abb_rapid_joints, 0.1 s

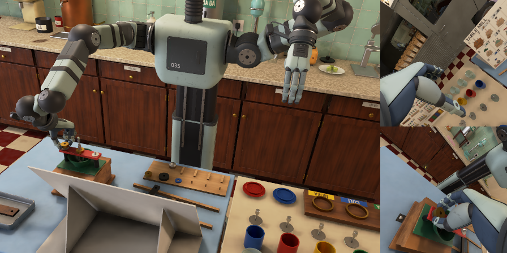R joints 106 10 10 55 70 -85 125, 466 -306 161, -2 -1 -100, -96 28 1, 20, tips 12 23 104, 20 55 106, 5 57 106, -9 36 47. L joints 170 61 47 110 79 -17 -47, 437 344 445, 0 0 -100, -100 0 0, 81, tips 13 10 103, 18 -89 104, 3 -89 105, -11 -90 102. Torso joints 814. Base. Camera 1241 282 776, -84 -19 -51, -25 97 6
T_ROB_R: MoveAbsJ [106.0,9.7,9.8,54.9,70.2,-85.5,125.1], vmax, fine, tool0;
T_ROB_R: g_MoveTo 19.9;
T_ROB_R: Set_thumb [12.3,23.3,104.2];
T_ROB_R: Set_index [20.4,54.8,105.6];
T_ROB_R: Set_middle [5.1,56.7,106.4];
T_ROB_R: Set_ring [-9.0,35.8,46.8];
T_ROB_L: MoveAbsJ [169.9,61.0,46.9,110.3,79.4,-16.6,-46.7], vmax, fine, tool0;
T_ROB_L: g_MoveTo 80.6;
T_ROB_L: Set_thumb [12.6,10.3,103.3];
T_ROB_L: Set_index [17.7,-89.0,104.3];
T_ROB_L: Set_middle [3.4,-89.5,105.3];
T_ROB_L: Set_ring [-10.6,-90.1,102.1];
Set_torso [814.3];
Set_base [0.0,0.0,0.0];

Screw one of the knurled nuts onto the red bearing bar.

T_ROB_R: MoveAbsJ [106.0,9.2,9.0,55.2,69.4,-85.3,124.4], vmax, fine, tool0;
T_ROB_R: g_MoveTo 20.8;
T_ROB_R: Set_thumb [12.3,22.3,104.2];
T_ROB_R: Set_index [20.4,55.8,105.6];
T_ROB_R: Set_middle [5.2,57.8,105.4];
T_ROB_R: Set_ring [-9.1,35.8,46.7];
T_ROB_L: MoveAbsJ [169.9,61.0,47.0,110.4,79.4,-16.6,-46.6], vmax, fine, tool0;
Set_base [0.1,0.0,0.0];
